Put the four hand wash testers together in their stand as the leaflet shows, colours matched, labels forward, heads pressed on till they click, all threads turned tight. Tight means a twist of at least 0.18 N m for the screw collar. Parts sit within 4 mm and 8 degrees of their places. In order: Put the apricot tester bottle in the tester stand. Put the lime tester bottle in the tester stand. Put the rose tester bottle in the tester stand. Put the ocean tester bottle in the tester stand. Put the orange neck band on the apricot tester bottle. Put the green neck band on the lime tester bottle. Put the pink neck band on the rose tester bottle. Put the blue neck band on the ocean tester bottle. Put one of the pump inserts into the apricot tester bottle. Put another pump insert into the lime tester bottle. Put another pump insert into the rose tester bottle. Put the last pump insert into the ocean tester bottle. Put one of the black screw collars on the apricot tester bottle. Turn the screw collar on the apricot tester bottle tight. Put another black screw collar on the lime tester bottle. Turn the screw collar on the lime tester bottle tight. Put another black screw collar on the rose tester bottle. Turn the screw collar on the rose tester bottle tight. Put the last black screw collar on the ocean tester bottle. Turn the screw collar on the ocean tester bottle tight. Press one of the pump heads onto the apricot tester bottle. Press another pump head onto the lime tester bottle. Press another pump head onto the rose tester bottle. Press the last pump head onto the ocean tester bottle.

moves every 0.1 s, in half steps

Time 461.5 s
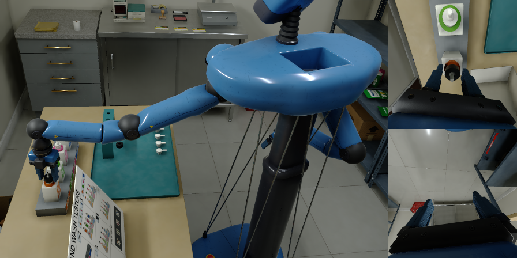C536 R617787627478585547410500457094e669718532 L376755511501600500600499500045e453702530

L500500500500398500500
L500500500500398500500
L500498500498396500500
L500498500498420500500
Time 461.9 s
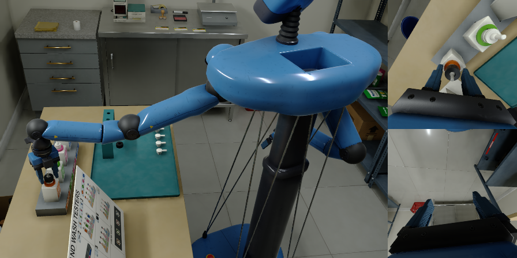C536 R617787627478585547410500457094e669718532 L376755511500600500570500571045e453702530

L500500502500464500500
L502500500
hold
L500500500500500500500
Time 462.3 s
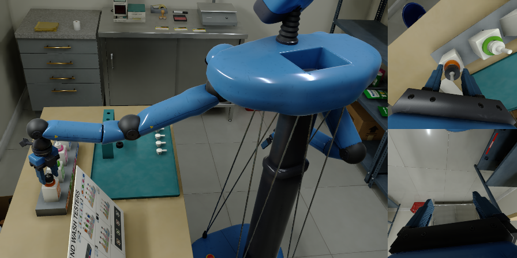C536 R617787627478585547410500457094e669718532 L376755511500600500558500582045e454702530

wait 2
L500498500500500500460
L500498500500500500460
L500500500500500500460
hold
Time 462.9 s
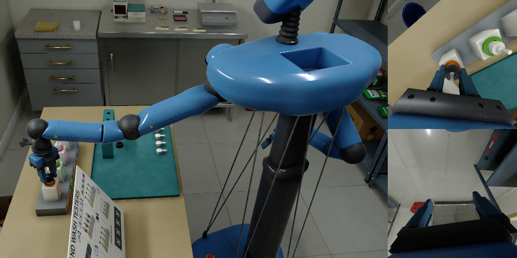C536 R617787627478585547410500457094e669718532 L376755511501600500558500582034e453702530

L500500500500500500466
hold
L500500500500524500500
L500500500500566500500
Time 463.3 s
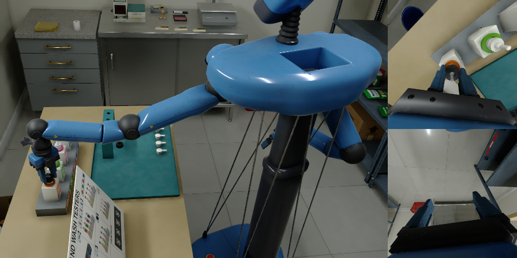C536 R617787627478585547410500457094e669718532 L376755511501600500564500577032e453702530

L500500500500594500500
L500500500500602502500
L500500500500604502500
L500500500502604500500
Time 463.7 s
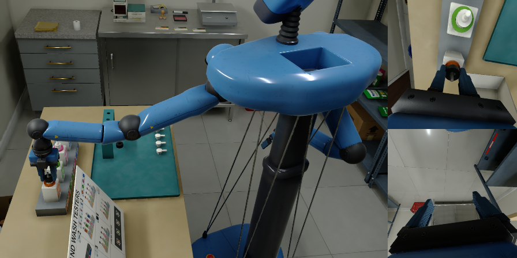C536 R617787627478585547410500457094e669718532 L376755511500600500600500502032e454702530

L500500500502602500500
L500500500500602500500
L500500500500604500500
L500500500502604500500
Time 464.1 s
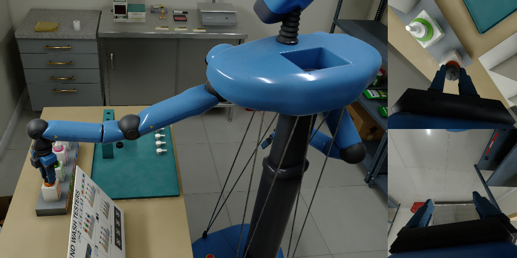C536 R617787627478585547410500457094e669718532 L376755511501600500578500437032e453702530

L500500500502604500500
L500500502502604500500
L500500502500602500500
L500500502500602500500
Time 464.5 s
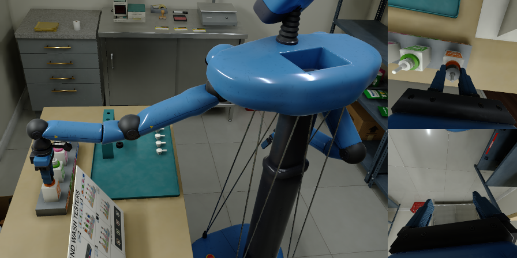C536 R617787627478585547410500457094e669718532 L376755511501600500510500400032e453702530

L500500500502604500500
L502500500502604500500
L502500500502604500500
L500500502502602500500
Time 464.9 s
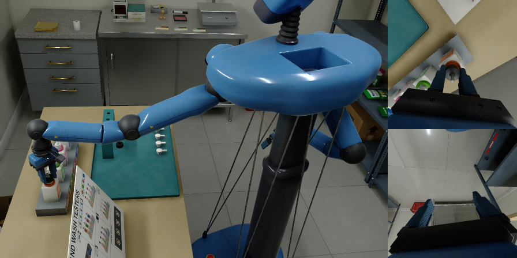C536 R617787627478585547410500457094e669718532 L376755511500600500428500430032e454702530

L500500502500604500500
L502500502500604500500
L502500500500604500500
L502500500502604500500
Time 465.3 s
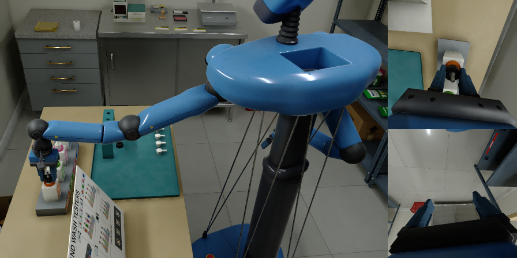C536 R617787627478585547410500457094e669718532 L376755511500600500400500503032e454703530

L500500500502602498500
L500500500500602498500
L502500502500604500500
L502500500500604500500
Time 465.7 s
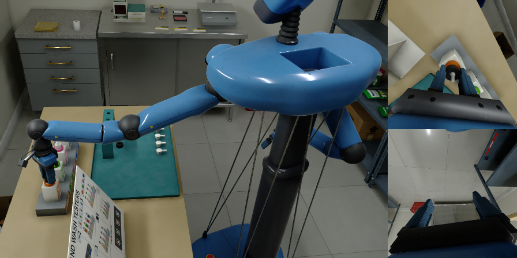C536 R617787627478585547410500457094e669718532 L376755512500600500432500574032e454702530

L502500500500580500500
L502500500500538500500
hold
hold
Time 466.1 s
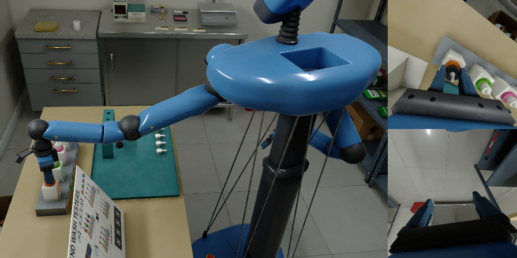C536 R617787627478585547410500457094e669718532 L376755511500600500454500589032e454703530

L500500500500498498513
hold
L500500500500500500500
hold
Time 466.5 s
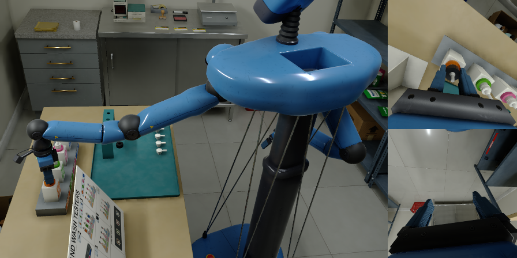C536 R617787627478585547410500457094e669718532 L376755511500600500454500589032e454702530

hold
hold
L500498500500494500500
L500498500500456500500
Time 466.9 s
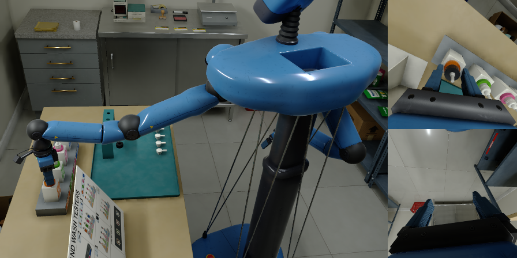C536 R617787627478585547410500457094e669718532 L376755511500600500452500588045e454702530

L500498500500416500500
L500498500500400500500
L500500500500398500500
L502500500500398500500
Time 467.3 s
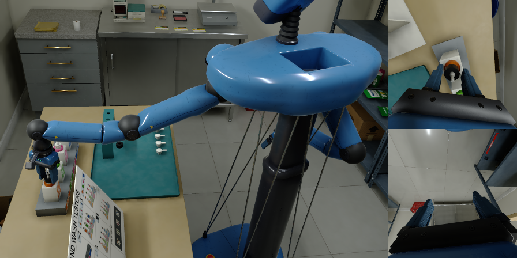C536 R617787627478585547410500457094e669718532 L376755511500600500403500526045e454702530

L502500500500396500500
L500500500500396498500
L500500502500396498500
L500498502500396500500
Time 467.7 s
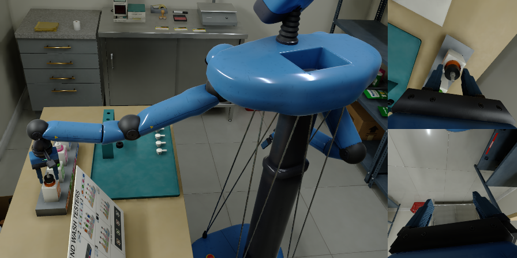C536 R617787627478585547410500457094e669718532 L376755512500600500414500448045e454702530

L500498500500398500500
L500500500500398500500
L500500500500396500500
L500500500500396500500
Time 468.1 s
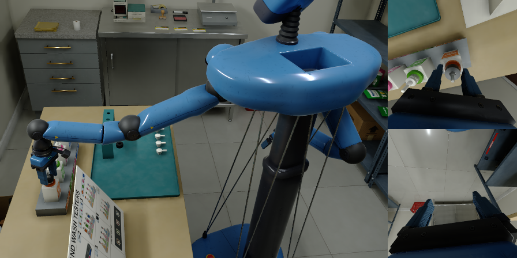C536 R617787627478585547410500457094e669718532 L376755512500600500477500403045e454703530

L500500500500398500500
L500500500500398500500
L500498500500398500500
L500498500500396500500
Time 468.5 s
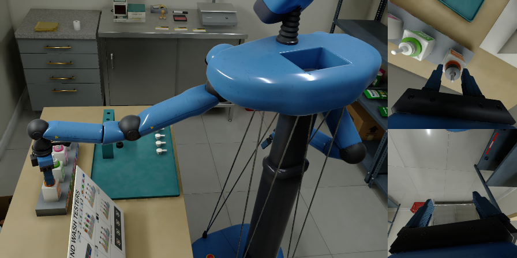C536 R617787627478585547410500457094e669718532 L376755511500600500554500416045e454703530

L500500500500396500500
L500500500500398500500
L500500500500398500500
L502500500500396500500
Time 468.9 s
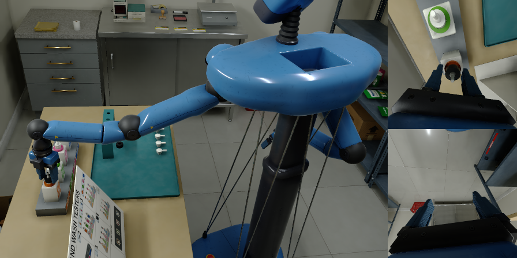C536 R617787627478585547410500457094e669718532 L376755511500600500595500470045e454703530

L502498500500396500500
L500498500500398500500
L500500500500398500500
L500500500500396500500
